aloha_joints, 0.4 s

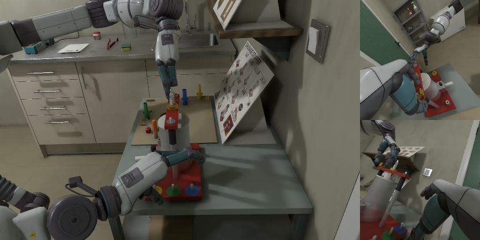R joints 86 67 -69 104 39 1 46, 823 -255 973, 54 51 -67, 63 28 72, 119, tips 21 -14 152, 30 130 154, 6 130 154. L joints 128 34 -89 85 116 -64 -34, 791 13 1094, 1 -1 -100, -15 99 -1, 32, tips 21 -22 153, 21 -95 155, 8 -54 92. Torso joints 407. Base. Camera 875 -734 1419, -6 86 -51, 100 4 -6
[2.227, 0.599, -1.556, 1.484, 2.024, -1.112, -0.596, 0.27, 0.021, -0.022, 0.153, 0.021, -0.095, 0.155, 0.008, -0.054, 0.092, 1.496, 1.175, -1.200, 1.810, 0.677, 0.025, 0.810, 1.00, 0.021, -0.014, 0.152, 0.030, 0.130, 0.154, 0.006, 0.130, 0.154, 0.407, 0.000, 0.000, 0.000]

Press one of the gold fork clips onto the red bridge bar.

[2.331, 0.610, -1.621, 1.534, 1.939, -1.060, -0.305, 0.27, 0.021, -0.022, 0.153, 0.021, -0.094, 0.155, 0.008, -0.054, 0.092, 1.495, 1.173, -1.201, 1.807, 0.676, 0.027, 0.810, 1.00, 0.021, -0.014, 0.152, 0.030, 0.130, 0.154, 0.006, 0.130, 0.155, 0.408, 0.000, 0.000, 0.000]
